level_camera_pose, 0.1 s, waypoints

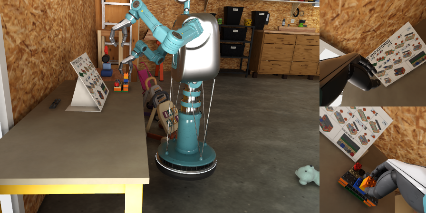R -221 390 1930, 0 100 -3, -100 0 -9, 26, tips 15 26 124, 21 67 125, 4 68 125. L -217 147 1532, 0 100 0, 99 0 17, 20, tips 15 -30 124, 21 -64 125, 4 -65 126. Base. Camera 1223, 1 31 95, 100 -5 0
R445597733500600497400500491026t500500500i500500500m500500500 L446537633500600500599500517020t500500500i500500500m500500500 B500500500

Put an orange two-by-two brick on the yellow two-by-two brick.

R445597733500600497400500491037t500492500i500507500m500507500 B499500500
